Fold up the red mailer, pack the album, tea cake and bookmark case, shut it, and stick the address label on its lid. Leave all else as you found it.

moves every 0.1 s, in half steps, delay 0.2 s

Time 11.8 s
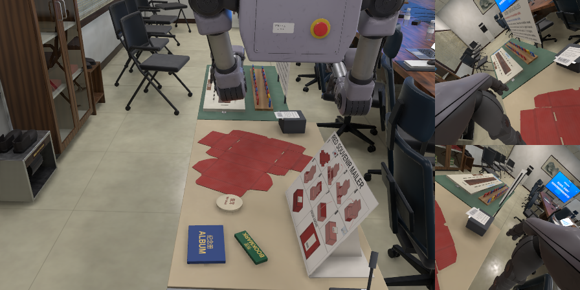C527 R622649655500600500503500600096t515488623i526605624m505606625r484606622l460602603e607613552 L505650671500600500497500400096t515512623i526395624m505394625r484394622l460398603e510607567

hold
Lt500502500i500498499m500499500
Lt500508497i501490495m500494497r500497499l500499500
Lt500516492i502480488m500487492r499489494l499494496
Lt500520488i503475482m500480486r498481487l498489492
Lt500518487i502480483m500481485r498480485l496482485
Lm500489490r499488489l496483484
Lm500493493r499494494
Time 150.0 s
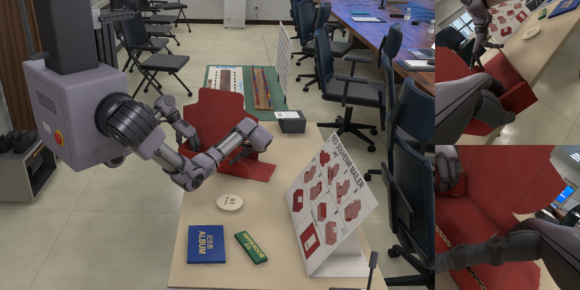C527 R532707611490599512508489599096t596475579i525600625m505654602r480644597l456622585e475671532 L465706635500600499407500538028t515463625i523421626m505420626r487424622l467430609e397684587

Lt505467481i498522495m500510498r501507499l500501500
Lt505467481m500510497l500502500
Lr500507499
Li498520495m500508498r500506499l500502500
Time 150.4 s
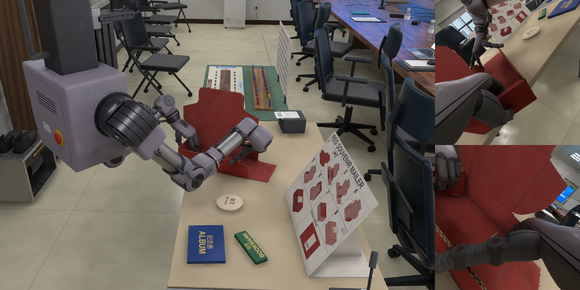C527 R532707611490599512508489599096t596475579i525600625m505654602r480644597l456622585e475671532 L464706635499600499407500537018t515458622i523426625m505425625r487426622l467427609e396684588

Lt506469482r500506499l500502500
Lt506471483m500505499l500502500
Lt506474485i499515495m500505499l500502500
Li499516495r500504499l500502500
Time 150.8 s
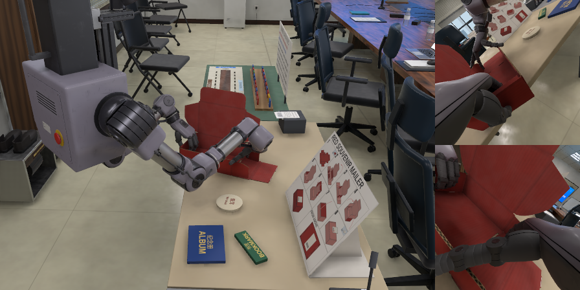C527 R533707611490599512508489599096t595474579i525600625m505654602r480644597l456622585e475671532 L463707635499600499407499537004t514451620i522433624m505431623r487431621l467429609e396684588

Ll500502500
Ll500502500
hold
Lt506474485m500505498l500501500
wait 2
Ll499501500
Ll499501500
Lt506475485l499501500
Ll499501500
hold
Lt506475486r500504499l499501500
Lm500506498l499501500
Ll499501500
Ll499501500
Ll499501500
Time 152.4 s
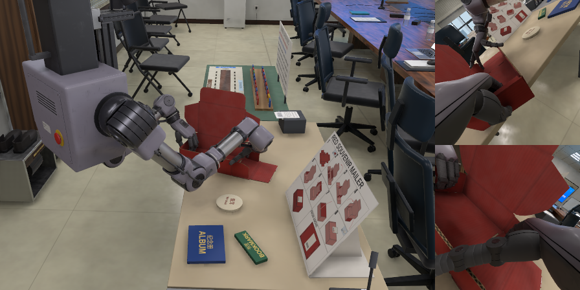C527 R533707611490599512508489599096t595474579i525600625m505654602r480644597l456622585e475671532 L464707635499600499407499537004t515451621i522433624m505432623r487432621l467431610e396684588

Lt506476486l499501500
Lr500504499l499501500
Ll499500500
Ll499500500
Lt506476487l498501499
Lt506475486i499516495m500507497l500503499
hold
Lr500504499l500501500
L502502497
L502510497
L502518497t506475487r500505499
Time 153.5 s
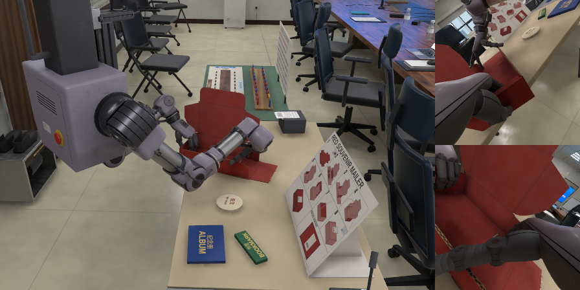C527 R533707611490599512508489599096t595474579i525600625m505654602r480644597l456622585e475671532 L464707635499600499407499537003t515452621i522433624m505432623r487432621l468432609e396684588

L502516497
hold
Lt505469480i499516494m500505499r500504499l500502500
hold
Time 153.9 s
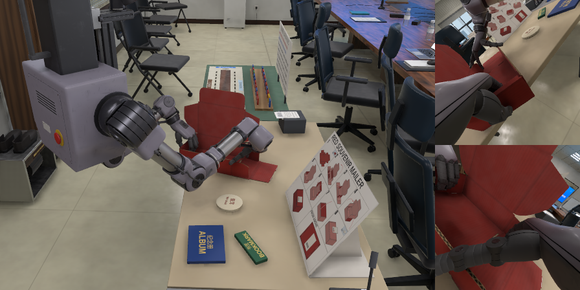C527 R532707611490599512508489599096t595474579i525600625m505654602r480644597l456622585e475671532 L464708635500600499407500538003t515452622i522434624m505433623r487433621l468432609e396684588

hold
L504518498
L505520496
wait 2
L499520497
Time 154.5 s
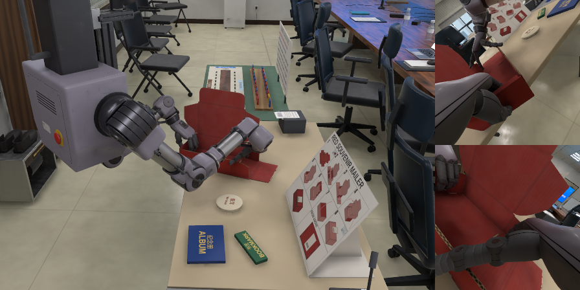C527 R532707611490599512508489599096t595474579i525600625m505654602r480644597l456622585e475671532 L463708635500600500407500538003t514451621i522433624m505432623r487432621l468432609e395684588

L497520498
L494522498
L491522499
L491522499t506471482i499518495r500504499l500502500
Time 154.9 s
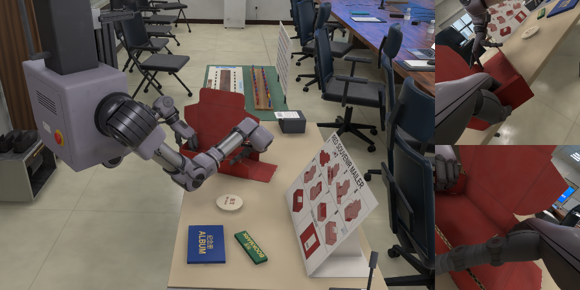C527 R533707611490599512508489599096t595474579i525600625m505654602r480644597l456622585e475671532 L463708635501600499407501538003t514450621i522433624m505432623r487432621l467432609e395685588

hold
hold
hold
L489522498
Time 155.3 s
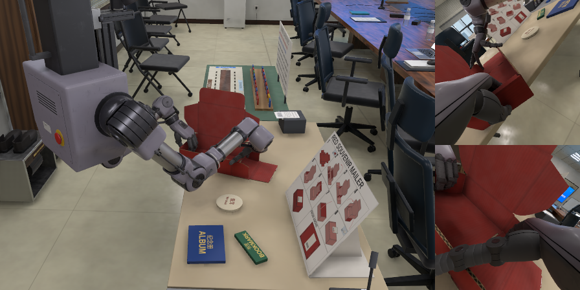C527 R533707611490599512508489599096t595474579i525600625m505654602r480644597l456622585e475671532 L463708635501600499408501538003t514449620i522431624m505431623r487431621l467431609e394685588

L487524498
L484526499
L482528498
hold
Lt506474483r500505499l500502500
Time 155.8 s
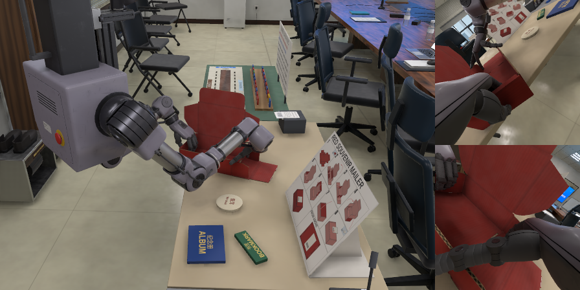C527 R533707611490599512508489599096t595474579i525600625m505654602r480644597l456622585e475671532 L463708635502600499408502538003t514449620i522431625m505430624r487430621l467430609e393685588

hold
hold
hold
hold
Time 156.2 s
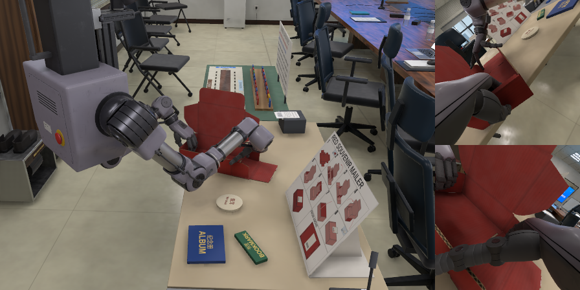C527 R533707611490599512508489599096t595474579i525600625m505654602r480644597l456622585e475671532 L463708635502600499408502538003t514448620i523430625m505430624r487429621l467429609e392685588

R499494490 L487520498
R503480481 L491512499
R499468468t500502503m500502497 L494508498
R490462460502500501500m500505493 L498504499
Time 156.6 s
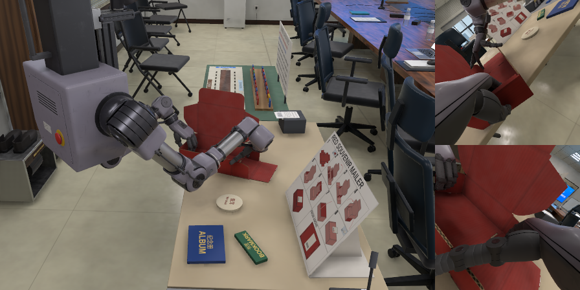C527 R533705610490599512508489599096t594475580i525600625m505653603r480644597l456622585e475671532 L463708635502600499408502538003t514448620i523430625m505429624r487429621l467429609e393685588

R481458459500500507500m500502497 L498504499
R484472473497500508500m500499501
Rm500497503
R498500499m500498502
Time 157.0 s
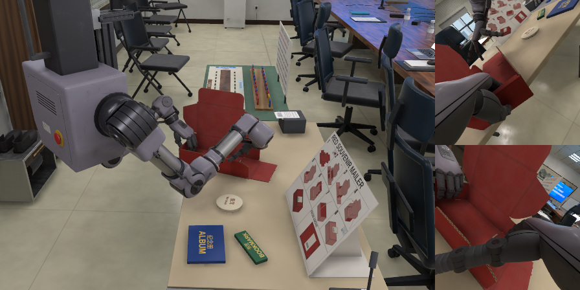C527 R531697602488599512509489599096t595477583i525600625m505656599r480644597l456622585e474674528 L462708635500600499407501538003t514449620i523431625m505430624r487430621l467430609e394685588

hold
L500500500500500500500
hold
hold
hold
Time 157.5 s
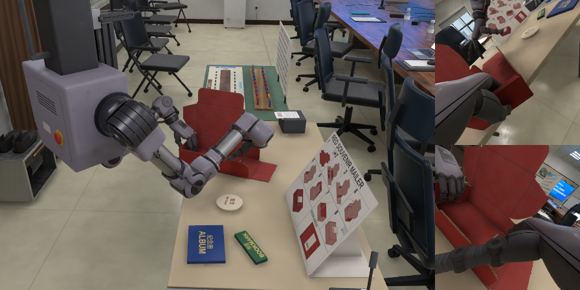C527 R531697602487599511509490599096t595477583i525600625m505653601r480644597l456622585e475674528 L462707635500600499407501538003t515449620i522431625m505430624r487430621l467430609e394685588

hold
R494490494498500503500 L501502498502500501500
R487478487496500509500
R477468487489498517500 L501504498t506472482l500502500
R469468492482496524500 L501504498502498501500
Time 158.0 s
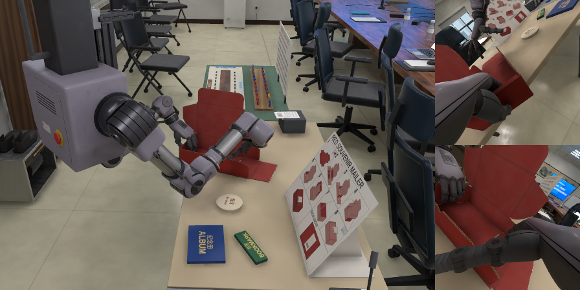C527 R530695601486598510509491599096t595477583i525600625m505653601r480644597l456622585e475674528 L462707635500600499407500538003t515449620i522431625m505430624r487430621l467430609e394685588

R463468498477496528500
R463470498475496527500
R462468499475496527500
R461470501479496529500
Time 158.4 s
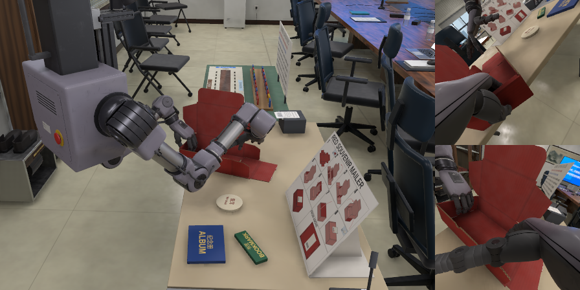C527 R523689599469595497507505600096t595477583i525600625m505653602r480644597l456622585e477671531 L463708635500600500407500537003t515449620i522431625m505430624r487430621l467431609e395685587

R464474500487500530500
R468480501495506530500
R469480499501508532500
R471480497504508534500
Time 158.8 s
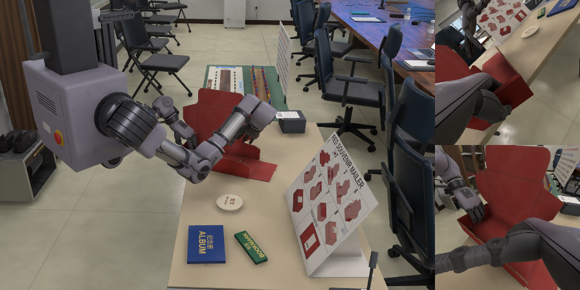C527 R514683599451586486504519598096t595477583i525600625m505653602r480644597l456622585e479666536 L463708635500600500407500537003t515449620i522431625m505430624r487430621l467431609e395685587

R482488498504506524500
R494496498
hold
hold
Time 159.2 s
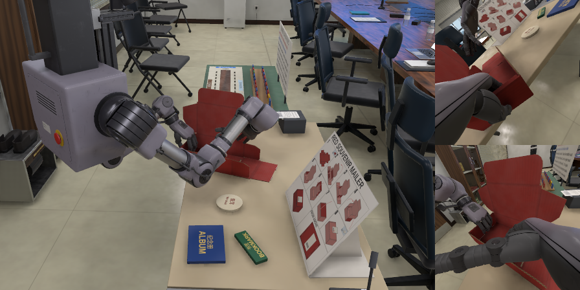C527 R509679599435575490505518598096t595477583i525600625m505653602r480644597l456622585e481668533 L463708635500600500407500537003t515449621i522431625m505430624r487430621l467431609e395685587

Rt507520502i502517493
Rt509563501i505540475
Rt490598495
Rt456601491
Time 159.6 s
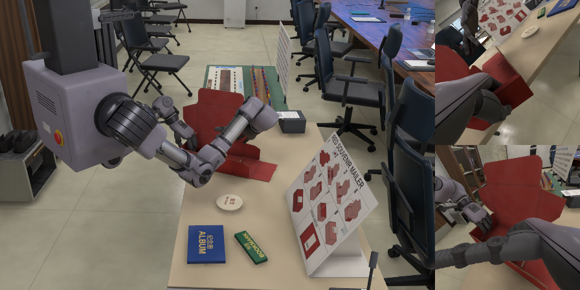C527 R508679599435575490505518598096t600488584i526611621m505653602r480644597l456622585e481668533 L463708635500600500407500537003t515449620i522431625m505430624r487430621l467431609e395685587

Rt456564492i501508492
Rt468529496i501504496
Rt488508498
Rt491505499i500501499
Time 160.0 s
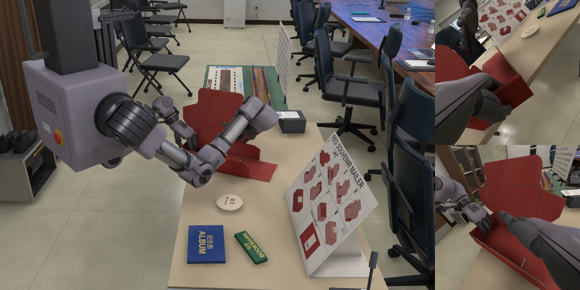C527 R509679599435575490505518598035t567597576i530642599m505653602r480644597l456622585e481668533 L463708635500600500407500537003t515449620i522431625m505430624r487430621l467431609e395685587

Lt506472481l499502500
L500502500r500504499l499502500
Rt501500500 L498498499500498500500l499502500
R500500500502500501500t501500500 L498496499500496500500l499502500
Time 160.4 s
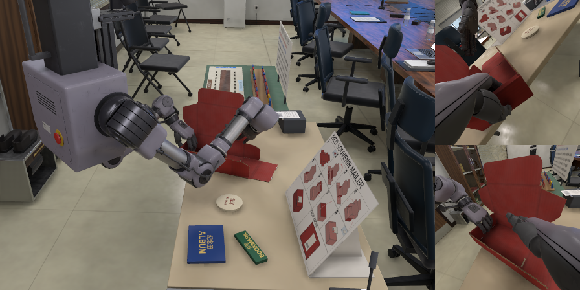C527 R509679599435575490505518598030t556604574i530643597m505653602r480644597l456622585e481668533 L463708635500600500407500537003t515449620i522431625m505430624r487430621l467431610e395685587

R497496491508504503500t499500500 Ll499502500
R494488480512508503500 L499498502l499502500
R490480465514508504500 L496498509502504501500l499502500
R491476456512506503500 L491500521502510501500l499502500
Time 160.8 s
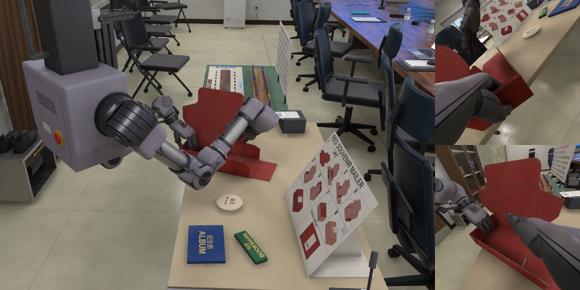C527 R508678598434575494507514599030t556604574i530643597m505653602r480644597l456622585e481669531 L462707635500600500407500536003t515449620i522431625m505430624r487430621l467431610e394685587

R511490450512508493500 L487500530500514500500l499502500
R538508446512512482500 L487498534500516500500t506472481l499502500
R549518439512514474500 L486500543500522500500l499502499
R549514436511512472500 L485500552500526500500l499502499
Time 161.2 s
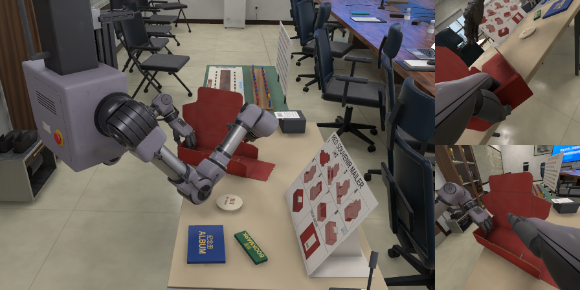C527 R509675589436577505513505599030t555604574i530643597m505653602r480644597l456622585e481675520 L460707639500600500410500543003t515449620i523430625m505430624r487430621l467431610e393684592

R539508440511510472500 L487500561502530501500l499502500
R535504439511506469500 L493500562502532501500l498501500
R530500443508504469500 L502500559500530500500l498501500
R526496443506502468500 L509500556500530500500l498501500
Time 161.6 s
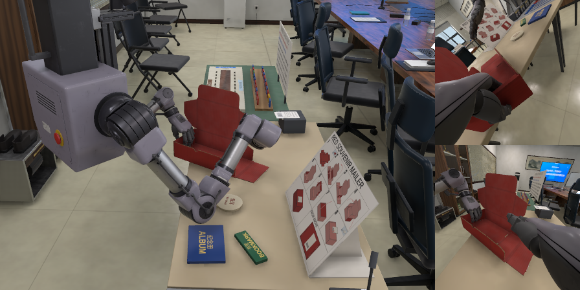C527 R519678576454587517521493597030t555604574i530643597m505653602r480644597l456622585e484680502 L458707651500600500420500559003t515449620i523430625m505430624r487431621l467432609e392679605

R518492447506500468500 L518498550503530499500l498501500
R511488450508496467500 L526498541503530499500l498501500
R503484452506494468500 L532500528502526501500l498501500
R498482456506492468500 L531500518502522501500l498501500
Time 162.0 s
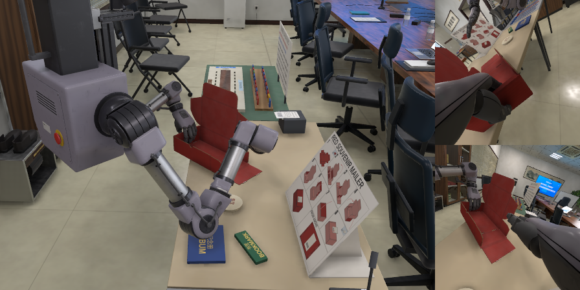C527 R524677565476595522519483597030t555604574i530643597m505653602r480644597l456622585e486680484 L460707662500600500434500575003t515449620i523430625m505430624r487431621l467431609e399669617

R489480462505488470500 L524500511502518501500l498501500
R485480468506488473500 L517498507502512501500l498501500
R489486481504492483500 L511498505503506499500l500502500
R496496492
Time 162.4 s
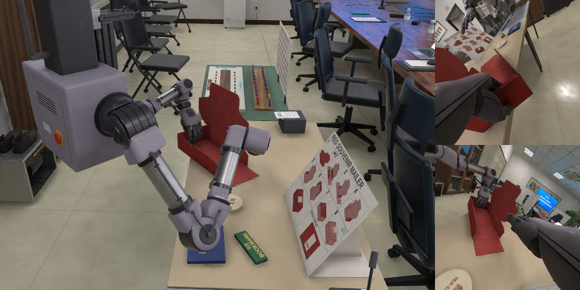C527 R524673556497597525507475597030t555604574i530643597m505653602r480644597l456622585e487677467 L466707665500600499447500584003t515449620i523430625m505430624r487431621l467431609e410657622

hold
L499500502500500500500
hold
hold
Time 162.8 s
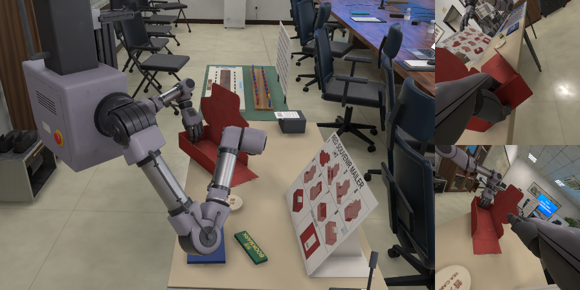C527 R523672555501597526504474596030t555604574i530643597m505653602r480644597l456622585e488675460 L467707666500600500448500585003t515449620i523430625m505430624r487431621l468432609e412655623

Lt504478487i499515496m500506499r500502500
Lt501492496i500505499m500502499r500501500l500501500
Lt500501500i500499500m500499500r500499500l500499500
hold
Li500499500m500499500r500499500l500499500
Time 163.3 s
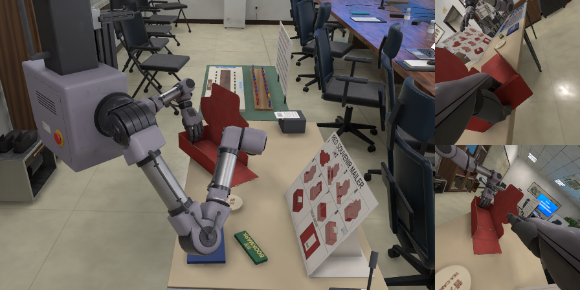C527 R523672555501597526504474596030t555604574i530643597m505653602r480644597l456622585e488675460 L467707666500600500448500585005t515450621i523430625m505430624r487430622l468432609e412655623

Lt500500499m500499500r500499500l500498500
Lt500502500i500498500m500497500r500497500l499497500
Lt500512501i501493500m500493500r499493500l499494500
Lt500524503i501488500m500490501r499490500l498491500
Lt500528503i501489500m500488501r499489500l498492500
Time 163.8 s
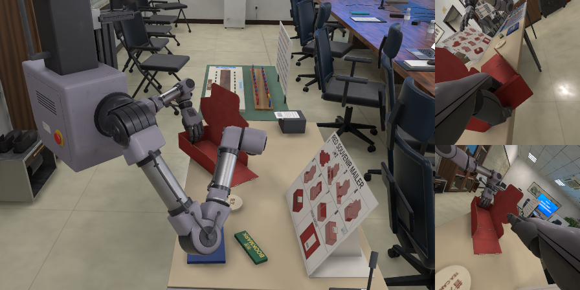C527 R523672555501597526504474596030t555604574i530643597m505653602r480644597l456622585e488675461 L467707666500600500448500585011t515453621i523427625m505427624r487428622l467429609e412655623

Lt500523502i501491500m500489501r499490500l498491500
Li500496500m500494500r500495500l499495500
Lt500506500i500499500m500498500r500499500
Lt500503500i500502500m500501500r500501500l500501500
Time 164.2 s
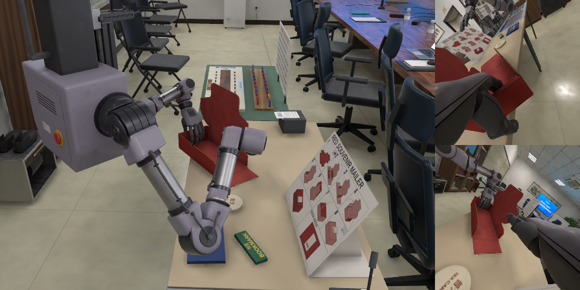C527 R523672555501597526504474596030t555604574i530643597m505653602r480644597l456622585e488675461 L467707666500600500448500585054t515482624i524413625m505413626r486414622l464417609e412655623

Li500503500m500502500r500502500l500502500
Li500503500m500503500r500503500l501502500
Li500503500m500503500r500503500
Lm500503500r500503500l500501500
Li500503500m500503500
Li500503500m500503500r500502500
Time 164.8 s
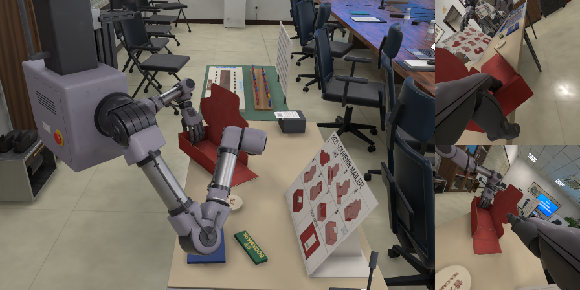C527 R523672555501597526504474596030t555604574i530643597m505653602r480644597l456622585e488675461 L467707666500600500448500585055t515486624i524417625m505415625r486418622l465419609e412655623

L500494500m500503500
L500470500
L500444500
L499436502500494493500
L497442501500486486500
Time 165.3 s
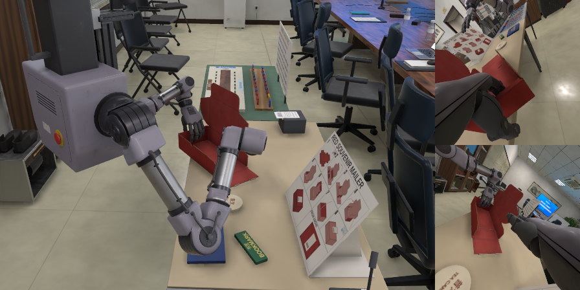C527 R523672555501597526504474596030t555604574i530643597m505653602r480644597l456622585e488675461 L467703665500600500448500585052t515487624i524420625m505419625r486419622l465419609e412655623

L494440498500484481500
L497438493499486483500
L510456481496482495500
L522482467492474509500
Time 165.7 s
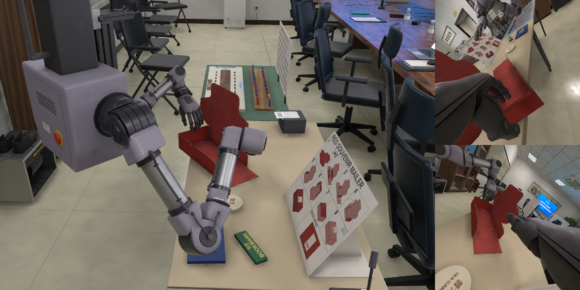C527 R523672555501597526504474596030t555604574i530643597m505653602r480644597l456622585e488675460 L466689665510599502441505581052t515487624i523420625m505419625r486420622l465419609e406659623

L527496455488470514500
L525496454487470516500
L521494457488470514500
L521492457488468514500
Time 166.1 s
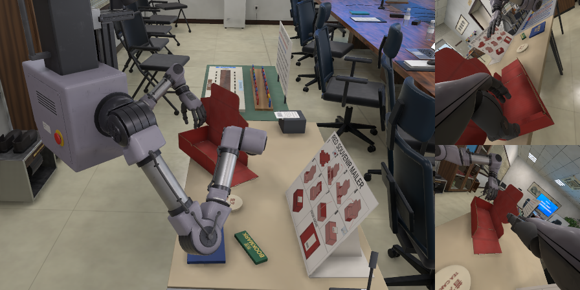C527 R524672555501597526504474596030t555604574i530643597m505653602r480644597l456622585e488675461 L470685658505600498427505568052t515487624i523420625m505419625r486420622l465419609e406663619

L522492455490468512500
L521490457488468511500
L520490458488470511500
L519486460487468508500
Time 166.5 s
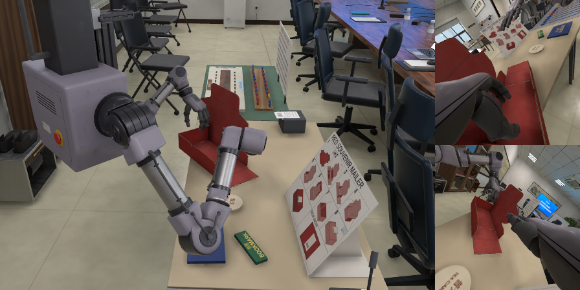C527 R523672555501597526504474596030t555604574i530643597m505653602r480644597l456622585e488675461 L475683649497599490413502549052t515487624i523420625m505419625r486420622l465419609e410666612

L517486459487468508500
L516486460486468507500
L515486462486470507500
L513484466487470506500
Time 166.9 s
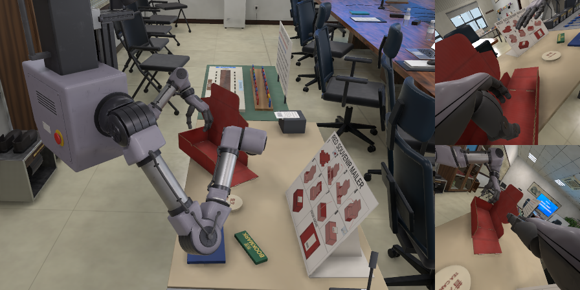C527 R523672555501597526504474596030t555604574i530643597m505653602r480644597l456622585e488675461 L478681640494598479404500528052t515487624i523420625m505419625r486420622l465419609e413669605

L513484466485468505500
L513482466484468506500
L512482467482468505500
L510482471483470503500
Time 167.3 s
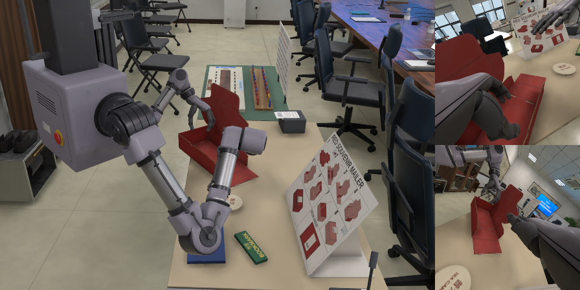C527 R523672555501597526504474596030t555604574i530643597m505653602r480644597l456622585e488675461 L481677632496595468400497505052t515487624i523420625m505419625r486420622l465419609e415671598

L510482471483470503500
L509482472484472502500
L507488483490482501500
hold
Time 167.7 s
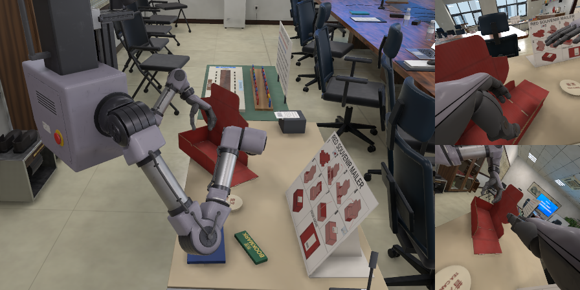C527 R523672555501597526504474596030t555604574i530643597m505653602r480644597l456622585e488675461 L483673625502590456402494484052t515487624i523420625m505419625r486420622l465419609e418672591

hold
hold
B499500501
B495500511
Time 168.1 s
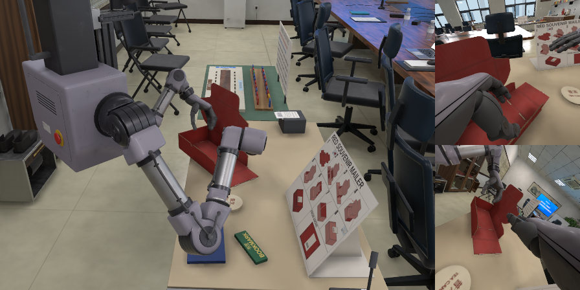C527 R523672555501597526504474596030t555604574i530643597m505653602r480644597l456622585e488675461 L484672624504589454403493479052t515487624i523420625m505419625r486420622l465419609e418672588

B486501529
B478501546
B472501556
B473501555
